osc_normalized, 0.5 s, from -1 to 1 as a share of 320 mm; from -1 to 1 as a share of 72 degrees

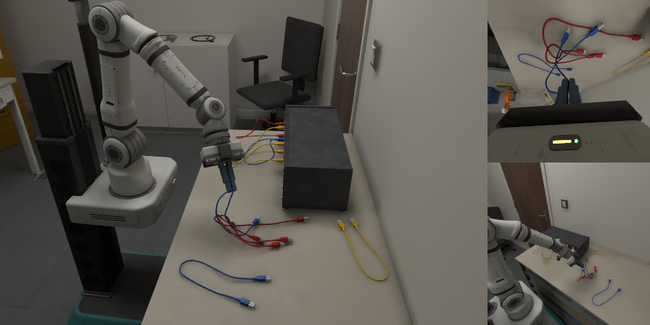R 458 -211 149, 35 -59 -73, 86 51 0, 2. Base. Camera 629 -1067 745, -13 85 -51, 99 15 -1

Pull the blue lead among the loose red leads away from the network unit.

[-0.016, -0.001, -0.072, -0.012, -0.009, 0.000, 0.99, 0.000, 0.000, 0.000]
